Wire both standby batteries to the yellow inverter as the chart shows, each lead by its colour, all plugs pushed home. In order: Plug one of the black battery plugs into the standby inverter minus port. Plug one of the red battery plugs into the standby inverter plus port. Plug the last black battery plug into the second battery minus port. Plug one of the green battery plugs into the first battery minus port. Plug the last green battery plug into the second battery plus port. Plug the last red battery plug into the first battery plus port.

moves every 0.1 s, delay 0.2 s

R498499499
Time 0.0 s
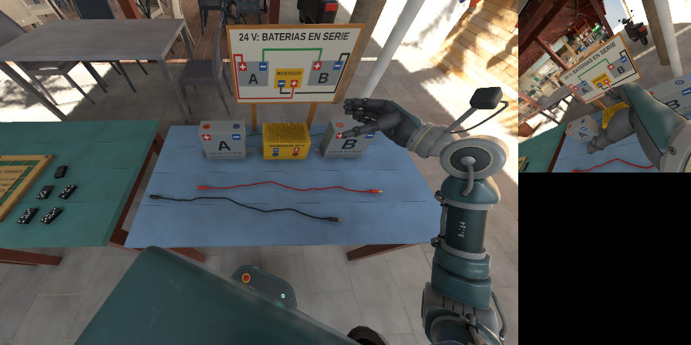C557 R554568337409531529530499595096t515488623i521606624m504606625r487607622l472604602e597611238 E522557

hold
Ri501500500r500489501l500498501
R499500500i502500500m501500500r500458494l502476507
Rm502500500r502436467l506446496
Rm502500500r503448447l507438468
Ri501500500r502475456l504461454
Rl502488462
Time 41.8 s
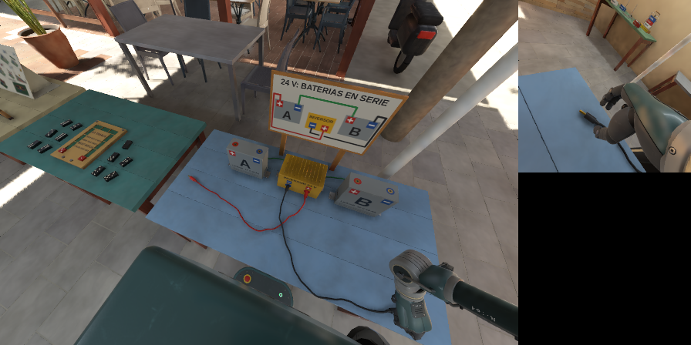C556 R612675235511599497516495401042t515518624i524575625m506575625r490540566l478539560e621567216 E522557

hold
hold
hold
R498500500500503500500t500505500i500496500m500495500
R498502500500506501500
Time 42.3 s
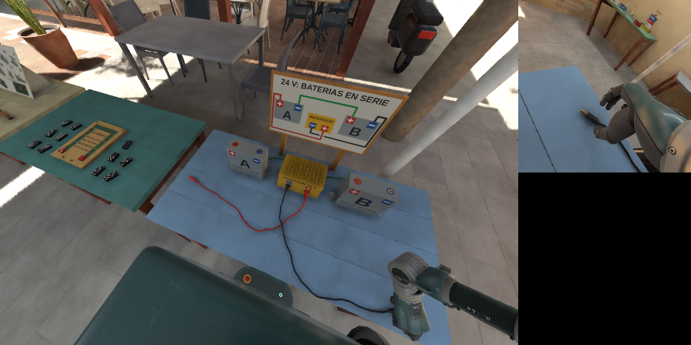C556 R612677234511599497516495401042t515518624i524575625m506575625r490540566l478539560e621568216 E522557

R498505499500507501500i500496500
R498508499500507501500i500499500
R498512499500506500500t501510498i499496499m500496498r500500498l501501498
R499515500500504500500t500501500i499500500m500499500r501500500l501500500
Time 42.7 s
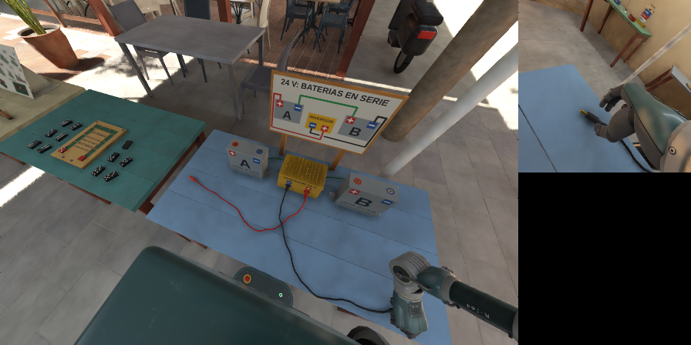C556 R612679234509599496508495400033t515523624i524571625m506570625r490540566l478539560e621569217 E522557

R499514500t501509498i499495499m500495499r500500499l501500499
R499511500t500496501i501500501m501501501r500500501l500500501
R498506499t500504500i500499500m500499500
Rt500495501i501502501m500503501
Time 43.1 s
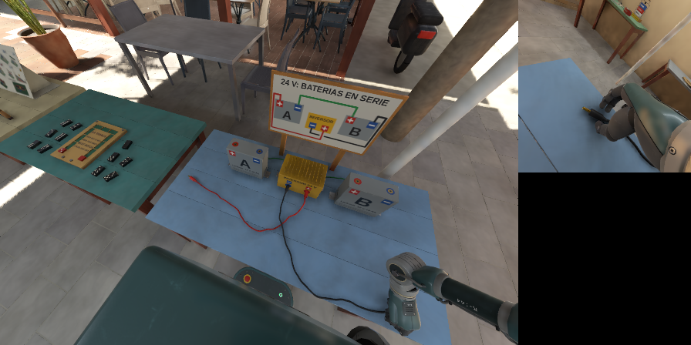C557 R612685234509600495503495400023t515529623i523568625m506567624r490540565l479539559e620572220 E522557

Rt499495501
Rt499493501
Rt499498501i500497500m500497500
Rt499501501i500494500m500495500
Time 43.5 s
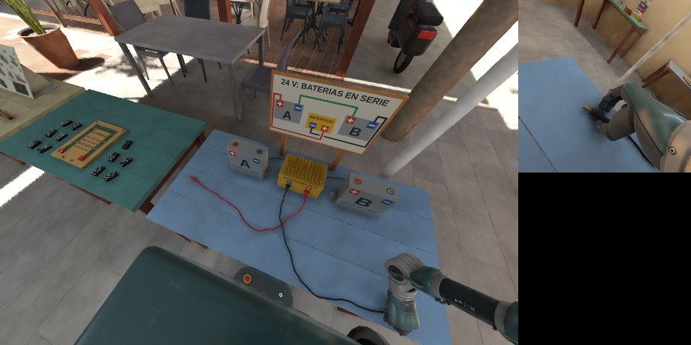C556 R612686234509600495503495400026t516528623i524569626m506569625r490540566l478539560e620573220 E522557

Rt499502501
Rt499502501i500494500m500495500
Rt499503500i500494500m500495500
R499501499499500500500t499503500i500494500m500495500
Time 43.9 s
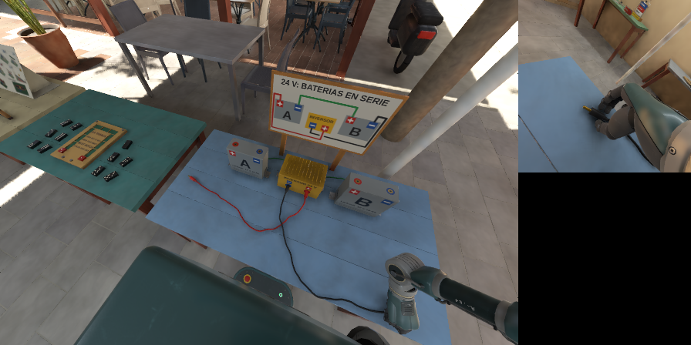C557 R612685234509600496503495400019t516530624i524564626m506565625r490540566l478539560e620573220 E522557

Rt499504500i500494500m500495500
Rt499505500i500498500m500495500
Rt499500500m500495500
Rm500495500
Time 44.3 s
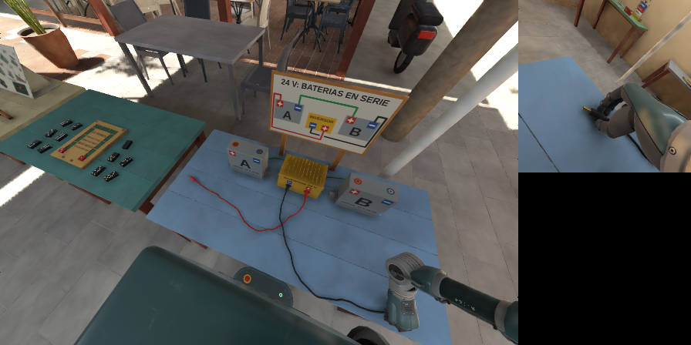C557 R612685234509600495503495400012t515531625i524559626m506558625r490540566l478539560e621573220 E522557

Rt500506499i499495499m500498499
Rt501515496i498492497m500496497r500500498l500500498
Rt502523493i498489496m500494496r500500497l501500497
Rt502524492i498489496m500492496
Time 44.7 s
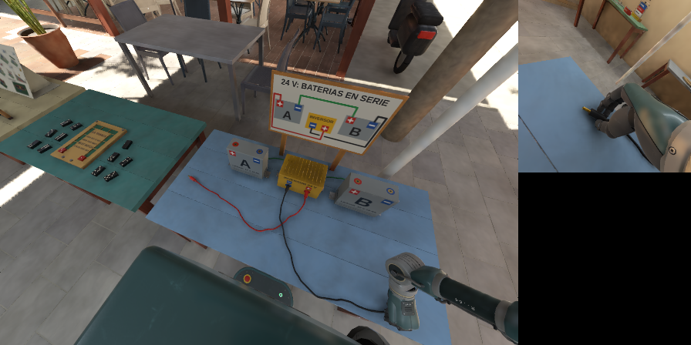C556 R612685234509600495503495400011t515530625i524558626m506555626r490540566l478539559e621573220 E522557

Rr500500497l501501497
Rm499492496r500500497
Rl500500498
Rr500500497l500500498
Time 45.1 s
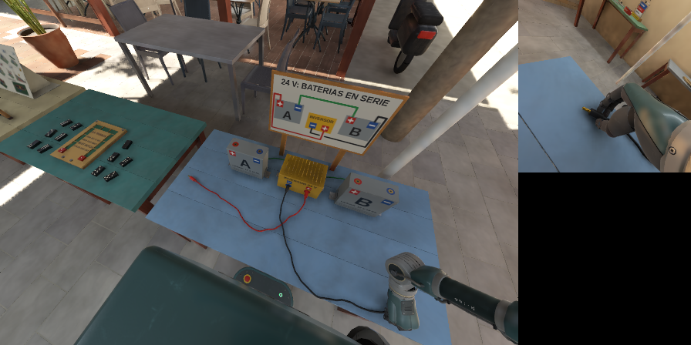C557 R612685234509600495503495400009t516532625i524557626m507555625r490540562l479540556e621573220 E522557

Ri497488496m499491496l500500498
hold
Rr500501498l500501498
hold
hold
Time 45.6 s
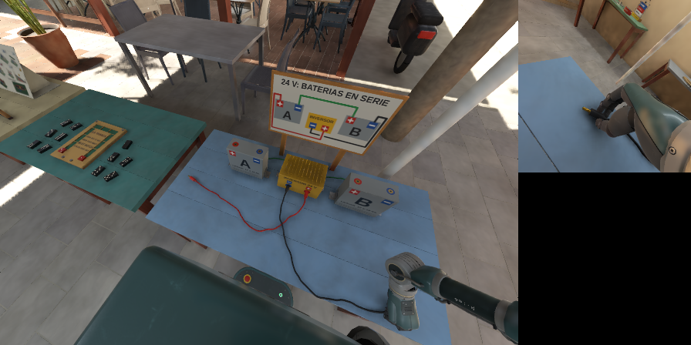C557 R612685234509599495503495400008t515532625i524557626m506555625r490540559l479540553e621573220 E522557

R498490500500502502500t502523492r500501499l500501499
R498478502500505504500
R500467508500511508500
R501462513501517513500i498487495r499501499
R503465516503521516500
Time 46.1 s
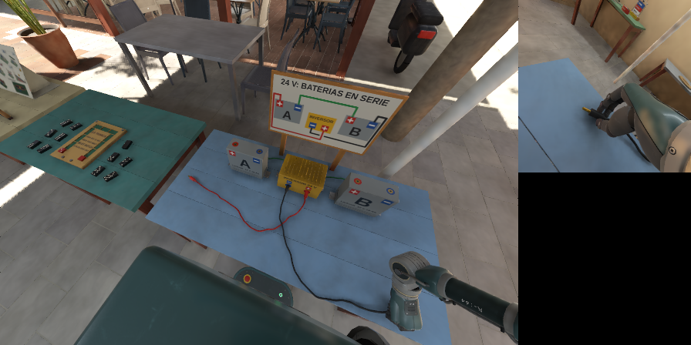C557 R611681235506600495499495400008t515533625i524557626m506555625r490541557l478542551e621570218 E522557

R503470516504522517500
R503474516506522517500
R502477516507522516500
R502479516508522515500
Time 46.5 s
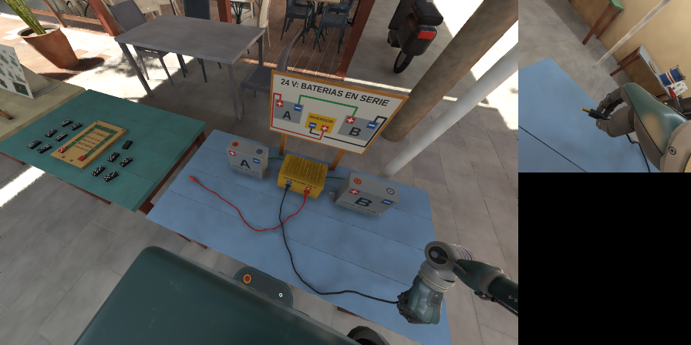C556 R612667241484599500473496404008t515533625i525557626m506555625r490542556l478542551e621563210 E522557

R502480516509521514500
R502480516511521514500
R502481516512522513500
R501482517513522512500
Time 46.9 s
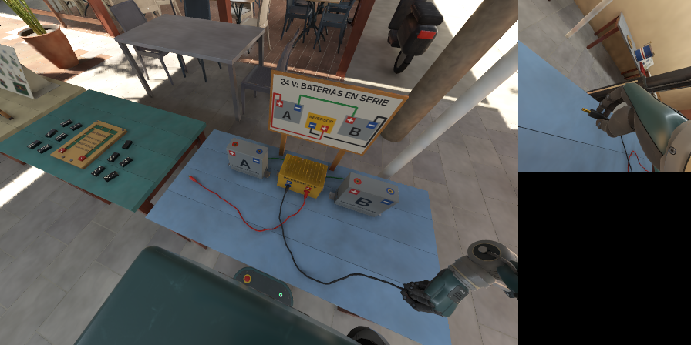C556 R612657249465592520445497417008t515532625i525556626m506556625r490542556l478542551e621560205 E522557

R500482517514522511500
R501482519515522510500
R501482520515522509500
R500482521515522507500
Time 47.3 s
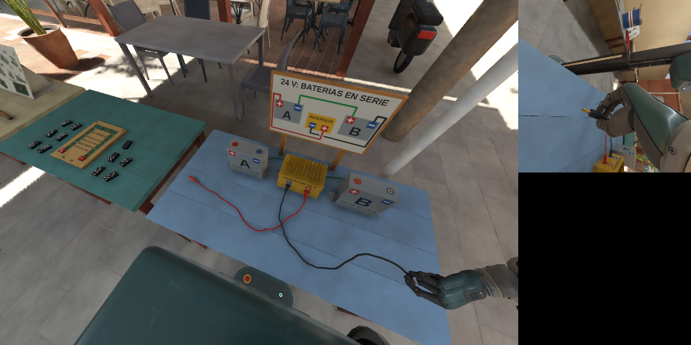C556 R613649258460578548421498438008t515532625i525556626m506556625r490542556l478542551e620558199 E522557

R500482523516522506500
R500481525517522505500
R500480528518522504500
R500480531518522502500
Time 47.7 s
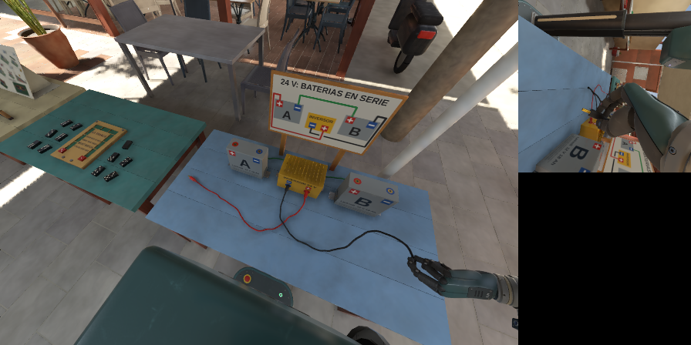C556 R615641268473561574406499466008t514532625i525556626m506556625r490542556l478542551e618555193 E522557

R500479534518522501500
R501478540518522500500
R502476546517521499500
R502476551515519497500
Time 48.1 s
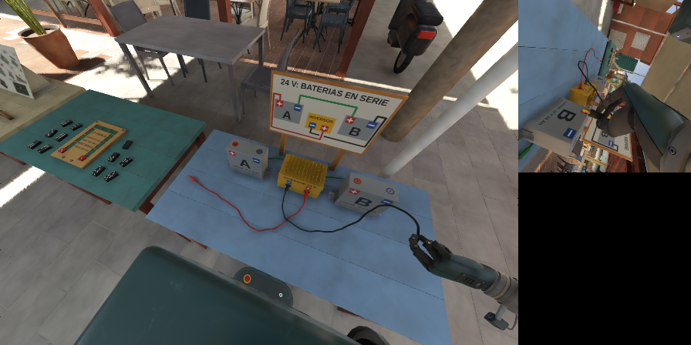C556 R617632282498539592400500498008t514532625i525556626m506556625r490542556l478542551e617553189 E522557

R503477555514517497500
R504479557511514497500
R505483556508510497500e509512531
R504490549505506498500e508511534
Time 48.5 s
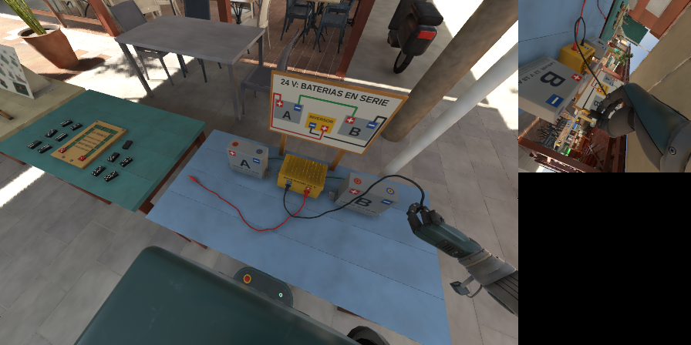C556 R621621303526518595404500526008t514532625i525556626m506556625r490542556l478542551e618555193 E522557

R503497540503503499500
R500506524
R499509511
R499506503
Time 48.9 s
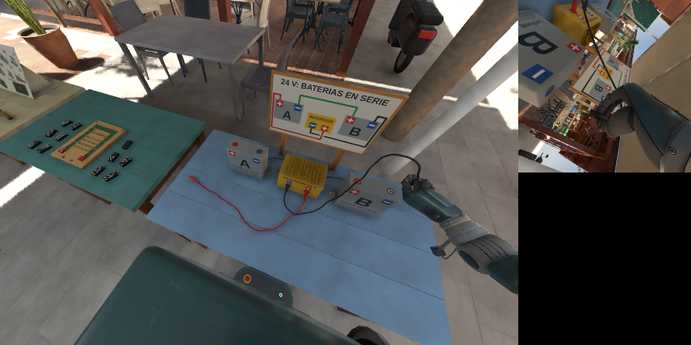C557 R624617323536510593407500536008t514532625i525556626m506556625r490542556l478542551e621560205 E522557

hold
hold
hold
hold
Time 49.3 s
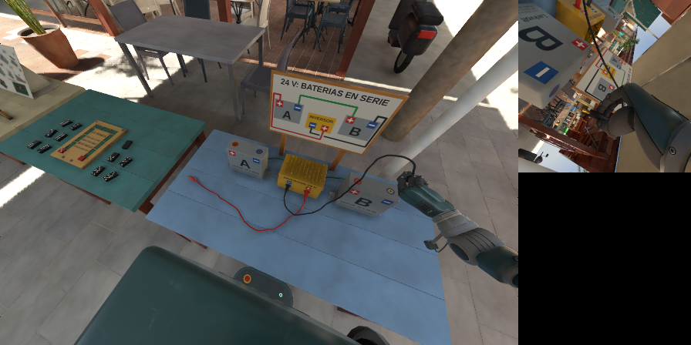C557 R624620326536509593407500537008t514532625i525556626m506556625r490542556l478542551e621562209 E522557

hold
hold
hold
hold
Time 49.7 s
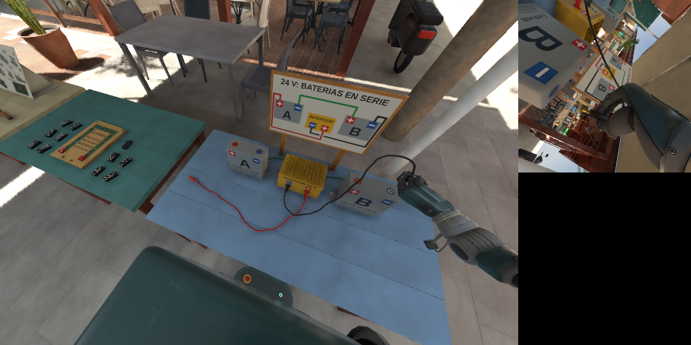C557 R624620326536509593407500537008t514532625i525556626m506556625r490542556l478542551e621562209 E522557

R497499500
hold
hold
R499499499
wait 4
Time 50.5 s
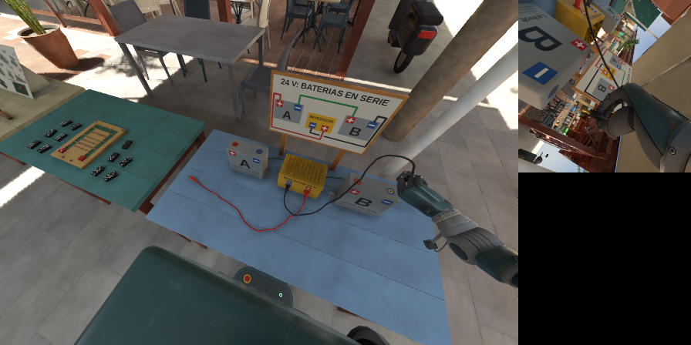C557 R624620326536509593407500536008t514532625i525556626m506556626r490542556l478542551e621562209 E522557

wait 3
R499506499503500503500
R499514498504500506500
R499520498505500508500
R499521498505500508500
R499520498504500506500
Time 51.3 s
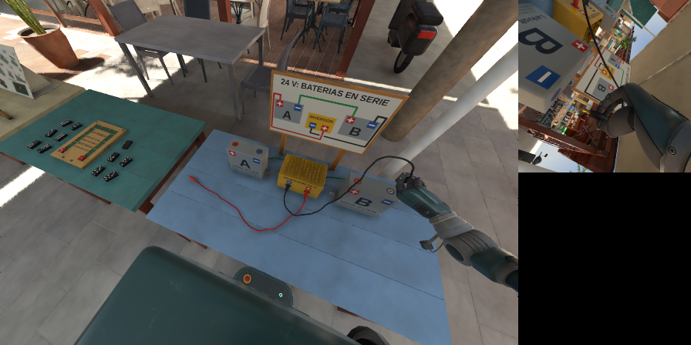C557 R624623326536508593407495536008t514532625i525556626m506556626r490542556l478542551e621564211 E522557

R499517499
R498513499
R498509499
hold
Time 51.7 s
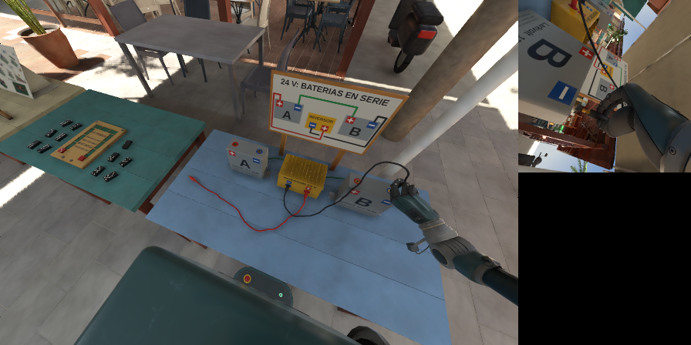C557 R624631326535506593408485536008t514532625i525556626m506556626r490542556l478542551e621570216 E522557

hold
hold
hold
hold
R499501500
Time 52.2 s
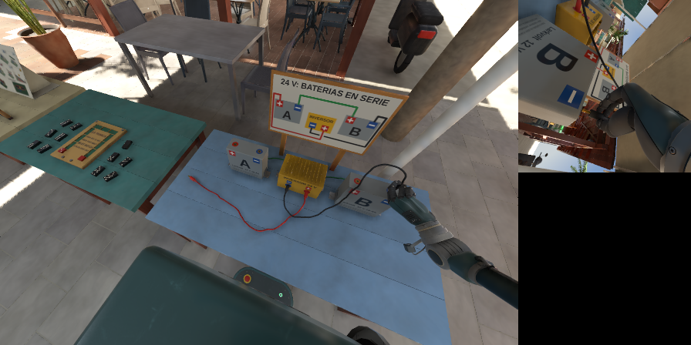C557 R624634326535506593408485536008t514532625i525556626m506556626r490542556l478542551e620572218 E522557

R499504501
R499505501
R498505500
R498505499
R498504499
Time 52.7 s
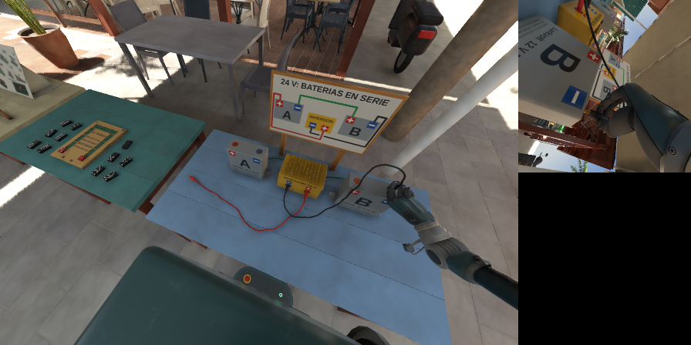C557 R624635326535506593408485536008t514532625i525556626m506556625r490542556l478542551e620573219 E522557

R499502500
hold
hold
hold
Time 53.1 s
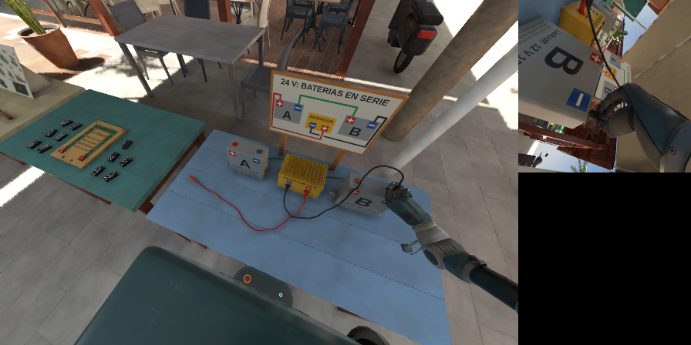C557 R624637326535506593408485536008t514533625i525556626m506556626r490542556l478542551e620574220 E522557

R499504499t504527490i496486495m499488494r500501499
R499507498t504528489i496486494m499487493e499503507
R499510498
R500512498t505528489i497485494
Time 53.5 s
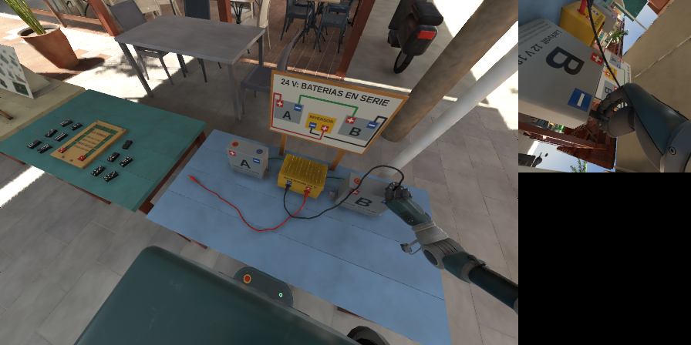C556 R625638326535506593408485536008t513533625i524556626m506556626r490543556l478542551e620574220 E522557

R501512498
R501514496
R501515496
R501515497
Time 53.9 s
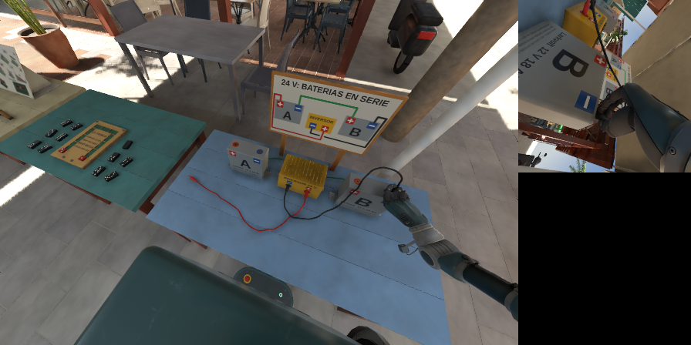C556 R625641326535505594408485535007t510533624i525556626m505556626r490543556l478542551e620576223 E522557

R501514497
hold
hold
R499504497t504514496i498492497m501493497
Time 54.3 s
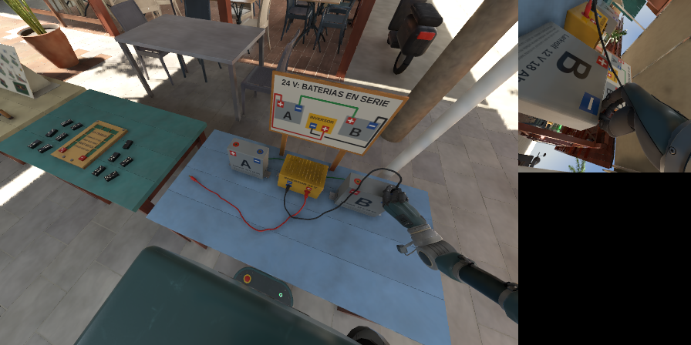C556 R626642326535504594408484535007t509534624i525556626m505557626r490543556l478542551e620578224 E522557

R498500498t500501500i500499500m500499500
R498499498t500499500i500501500m500501500
R498499497t500499500i500502500m499502500
R496497492t500498499i499502499m500502499
R493494484499500500500t500497499i499502499m500502499
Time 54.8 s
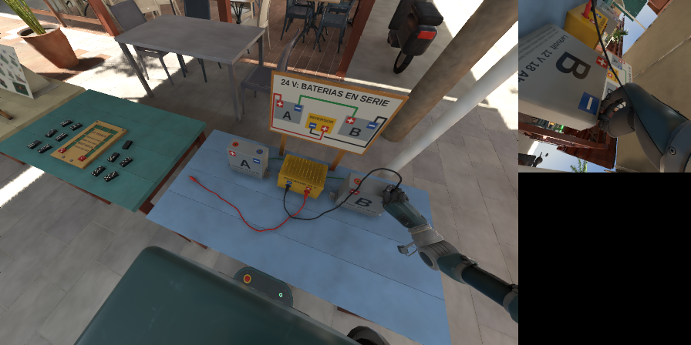C557 R625642326535506593408485536010t509533624i525558627m505558626r490543556l478542551e619577222 E522557

R488489471496499500500t502493500i499509499m500507499r500499504l501498502
R484485460491497499500t504489501i500513500m501512500l501497503
R482483455484495498500t504488501i500514500m501514500r500498507l501498505
R482483457478493496500t503492500
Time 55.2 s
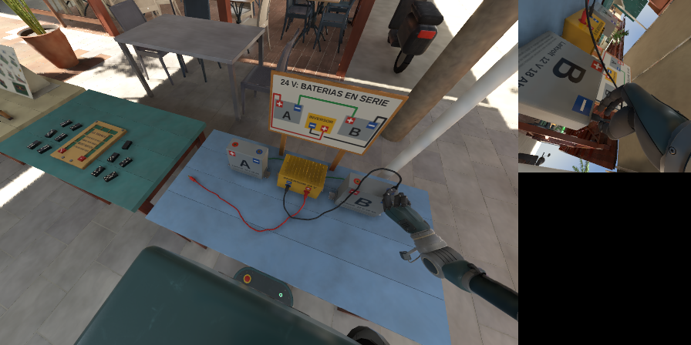C557 R622640319535509593408486536017t510529624i524562626m505562625r490543556l478541551e620572215 E522557

R485487467477493495500t502496500r500500503l500500502
R490490477479493494500m501501500r500500502l500500502
R493493483481493494500r500500502
R494493485482493493500r500499503
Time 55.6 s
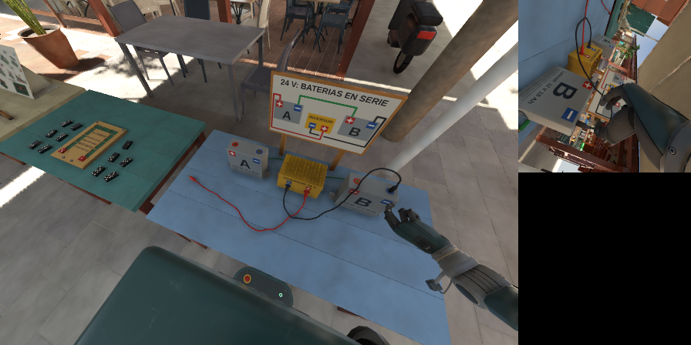C556 R615634302528533590405500530042t514519624i524575626m505575625r490541563l479539556e619557196 E522557

R494494486483492492500r500500502l500500502
R494494487483491491500r500500501
R493495487482491490500
R493495487481490489500l501500501
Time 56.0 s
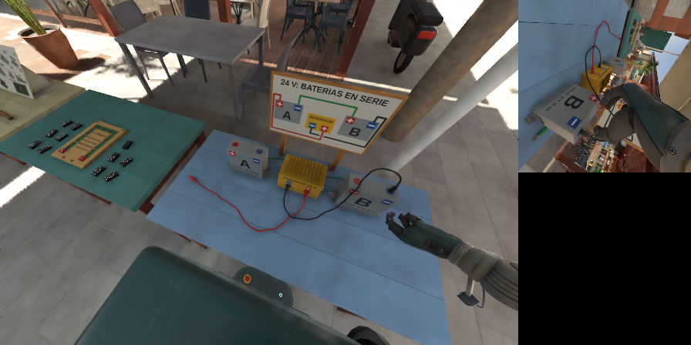C556 R612632295524552582403516518042t514518625i524576626m506575625r490540566l478539558e616552188 E522557

R493495486481489487500
R494495485482488486500
R494495486484489487500
R494495488488491489500
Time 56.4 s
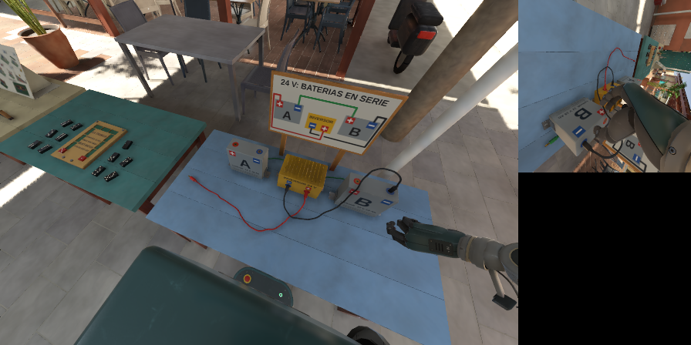C556 R610631289522568570406534497042t514518625i524576626m506575625r490541566l479539559e616550187 E522557

R494496489492494492500
R494497490495496495500
R495498494
hold
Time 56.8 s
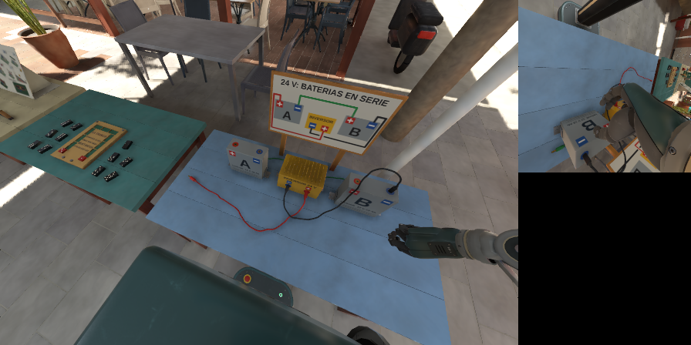C556 R608629283525576560414546477042t514518625i524576626m506575625r490541566l479539560e617550188 E522557

R499500499
R499500499
B500501501
B502507507
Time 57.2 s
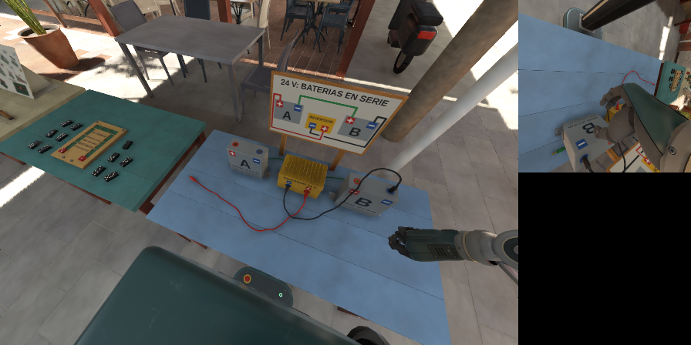C556 R607629282526577558415547475042t514518625i524576626m506575625r490541566l479539560e616550188 E522557

B504518518
B507531532
B510544545
B512553555
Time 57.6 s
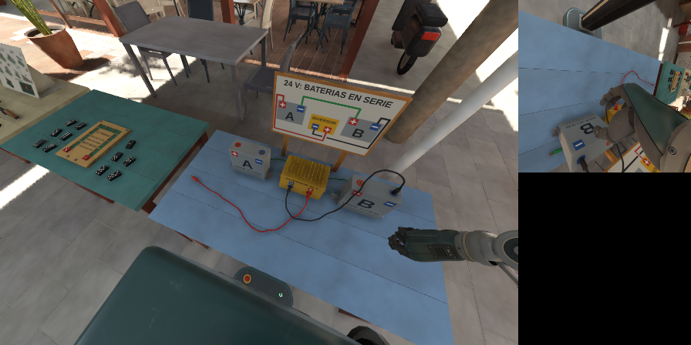C556 R606629282525577559415547475042t514518625i524576626m506575625r490541566l479539560e615550189 E522557

B513560561
B513563565
B512564565
B511561563
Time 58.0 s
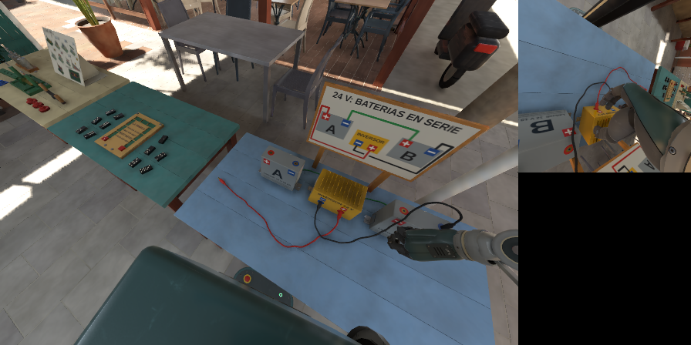C556 R606629282525577558415547475042t514518625i524576626m506575625r490541566l479539560e616550188 E522557

B511555557
B510547549
B508537539
B506525527
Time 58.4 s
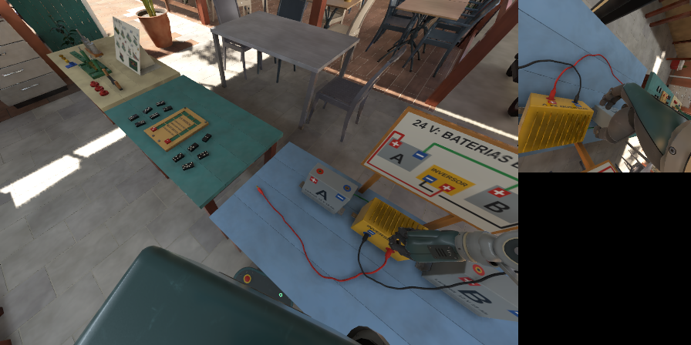C557 R607629281526577558415547475042t514518625i524576626m506575625r490541566l479539560e617550187 E522557

B503511513
R500500499500499500500
hold
R499499500500500500500
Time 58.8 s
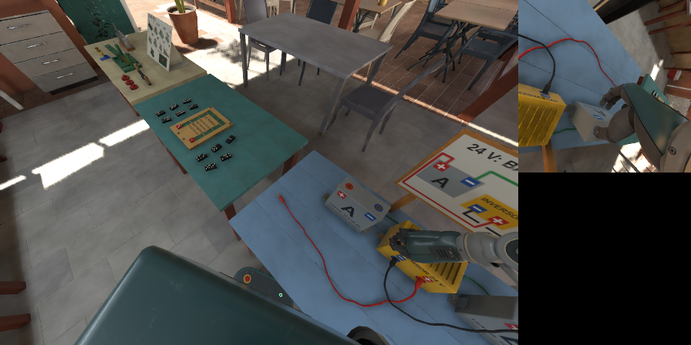C557 R608629281526577558415547475042t514518625i524576626m506575625r490541566l479539560e617550186 E522557

hold
hold
hold
R499500499
